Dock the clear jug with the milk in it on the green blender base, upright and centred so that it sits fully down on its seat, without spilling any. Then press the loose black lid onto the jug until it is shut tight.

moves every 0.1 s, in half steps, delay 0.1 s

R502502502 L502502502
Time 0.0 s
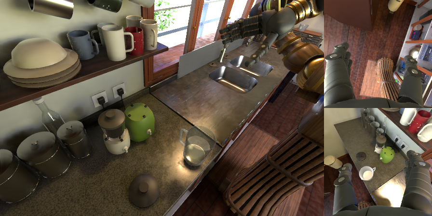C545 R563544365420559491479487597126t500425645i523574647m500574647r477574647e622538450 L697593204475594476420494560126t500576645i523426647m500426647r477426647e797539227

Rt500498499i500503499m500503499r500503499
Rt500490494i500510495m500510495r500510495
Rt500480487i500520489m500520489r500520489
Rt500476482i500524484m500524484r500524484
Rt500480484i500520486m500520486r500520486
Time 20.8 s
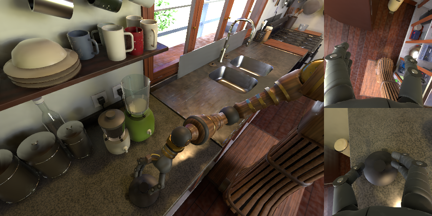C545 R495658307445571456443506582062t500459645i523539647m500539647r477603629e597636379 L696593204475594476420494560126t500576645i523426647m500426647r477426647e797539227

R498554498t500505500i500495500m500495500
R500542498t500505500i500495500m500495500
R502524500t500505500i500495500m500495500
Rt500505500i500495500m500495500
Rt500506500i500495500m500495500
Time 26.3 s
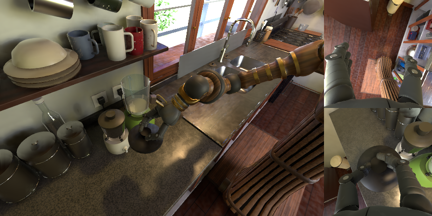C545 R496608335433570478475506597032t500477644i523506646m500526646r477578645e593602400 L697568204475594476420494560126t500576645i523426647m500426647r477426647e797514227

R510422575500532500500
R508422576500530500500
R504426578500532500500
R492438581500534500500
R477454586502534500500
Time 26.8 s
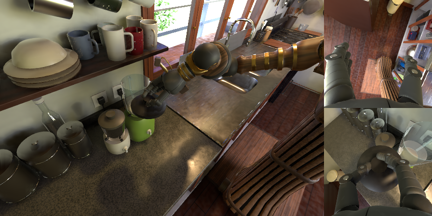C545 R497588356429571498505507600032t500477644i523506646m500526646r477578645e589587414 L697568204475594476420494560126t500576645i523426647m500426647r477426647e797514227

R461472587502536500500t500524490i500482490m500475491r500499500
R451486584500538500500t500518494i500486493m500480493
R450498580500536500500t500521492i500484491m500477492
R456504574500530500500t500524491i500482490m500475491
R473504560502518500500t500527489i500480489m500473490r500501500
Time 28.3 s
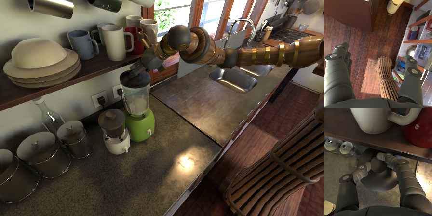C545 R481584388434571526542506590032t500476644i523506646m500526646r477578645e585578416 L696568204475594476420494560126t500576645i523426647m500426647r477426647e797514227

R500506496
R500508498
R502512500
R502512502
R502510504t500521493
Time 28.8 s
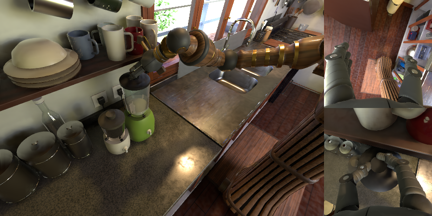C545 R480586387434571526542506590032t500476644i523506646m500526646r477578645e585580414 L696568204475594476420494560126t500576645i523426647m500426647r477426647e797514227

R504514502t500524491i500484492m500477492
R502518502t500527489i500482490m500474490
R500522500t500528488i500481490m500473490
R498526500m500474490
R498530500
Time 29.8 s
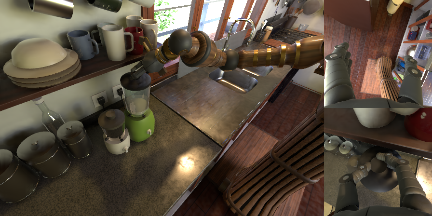C545 R481586387433570527542506590032t500477644i523506646m500526646r477578645e586580415 L697569204475594476420493560126t500576645i523426647m500426647r477426647e797514227

R502506502
Rt500527488m500474492
hold
R498506502
R498502502500500500500
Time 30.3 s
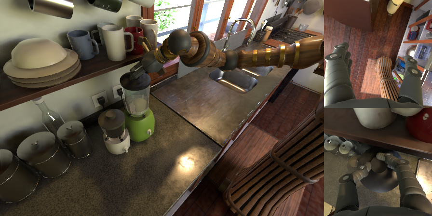C545 R481586388433570527542506591032t500477644i523506646m500526646r477578645e585580415 L697568204475594476420494560126t500576645i523426647m500426647r477426647e797514227

hold
hold
hold
R502500502
hold
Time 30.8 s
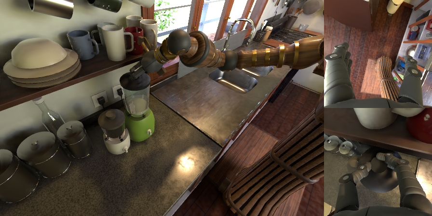C545 R480586388434570527542505590031t500477644i523506646m500526646r477578645e585580414 L697568204475594476420494560126t500576645i523426647m500426647r477426647e797514227

hold
hold
hold
R502502502t500514496i500489495m500486497
R502504502498500498500t500501500i500499500m500499500
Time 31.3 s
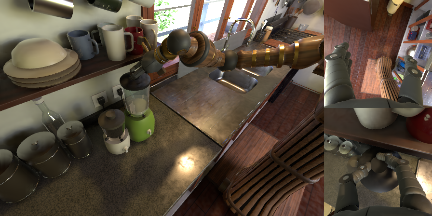C545 R480586388434570527542505590032t500477644i523506646m500526646r477578645e585580414 L696568204475594476420494560126t500576645i523426647m500426647r477426647e797514227

Rt500498500i500502500m500501500
Rt500497500i500503500m500502500
R502504502498500500500t500497500i500505500m500503500
R502504502t500492500i500515500m500508500r500507496
Rt500486500i500530500m500515500r500514492
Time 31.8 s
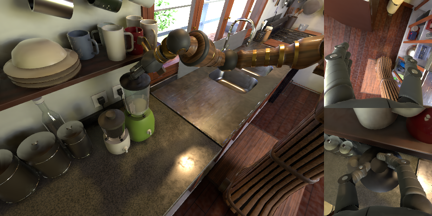C545 R480586388434571526542506590038t500474644i523507645m500529646r477578645e585580415 L696568204475594476420494560126t500576645i523426647m500426647r477426647e797514227

Rt500490501i500533500m500517500r500517490
Rt500495500i500528499m500516500r500513491
Rt500499500i500509500m500513500r500511492
R508504499i500498501m500510500r500509493
R522502494
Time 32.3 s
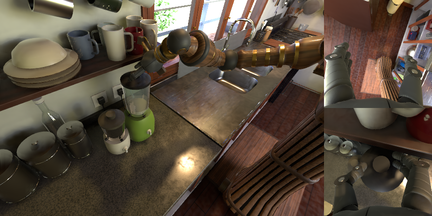C545 R481586387434570526542506590063t500464644i523541645m500544646r477597633e585580415 L697568204475594476420494560126t500576645i523426647m500426647r477426647e797514227

R539496489m500505501
R555488482m500502501
R568476477i500499500m500494501r500501499
R576466472m500489500
R574462472t500499501m500487500
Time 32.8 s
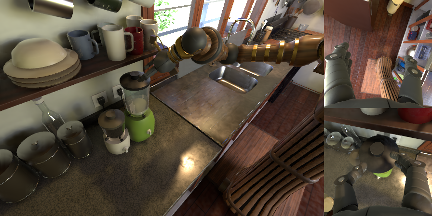C545 R494582382434570526542506590065t500464644i523536647m500547647r477602629e588576422 L696568204475594476420494560126t500576645i523426647m500426647r477426647e797514227

R566466477
R553472482
R537480487m500497500
R522488494
R510496499m500499500
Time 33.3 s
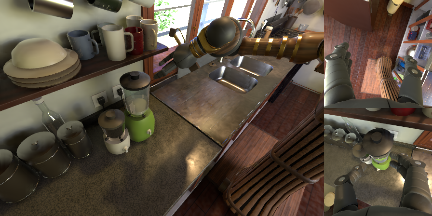C545 R508574376434570526542506590055t500463645i523536647m500536647r477603629e589568428 L697568204475594476420494560126t500576645i523426647m500426647r477426647e797514227

R504500502
hold
hold
hold
hold
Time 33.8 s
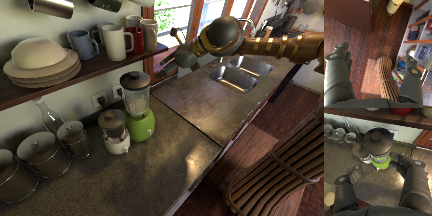C545 R508574376434571526542506590055t500463645i523536647m500535647r477603629e589567428 L696568204475594476420494560126t500576645i523426647m500426647r477426647e797514227

hold
hold
hold
hold
hold
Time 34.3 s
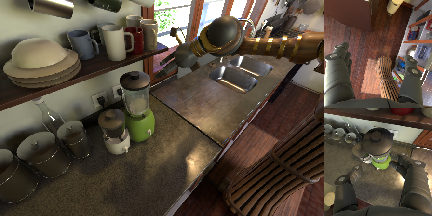C545 R508574376434571526542506590055t500463645i523536647m500535647r477603629e589567428 L696568204475594476420494560126t500576645i523426647m500426647r477426647e797514227

hold
hold
hold
hold
hold
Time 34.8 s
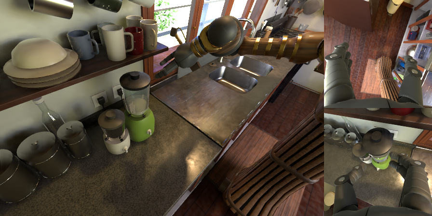C545 R508574376434571526542506590055t500463645i523536647m500535647r477603629e589567428 L696568204475594476420494560126t500576645i523426647m500426647r477426647e797514227

done
